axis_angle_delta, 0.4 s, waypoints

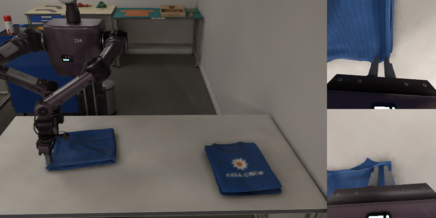R 273 -118 845, 1 -9 -100, -100 -5 -1, 12. L 495 -79 845, 1 -9 -100, 100 5 1, 14. Base. Camera 1567 455 1753, -87 1 -50, 0 100 1

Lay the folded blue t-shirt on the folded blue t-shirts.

right position: 0.0 0.5 0.8; rotation: 0.46 0.03 -0.89 10.2; gripper: 2.0
left position: -0.1 0.4 0.9; rotation: 0.49 0.05 -0.87 9.7; gripper: 2.0
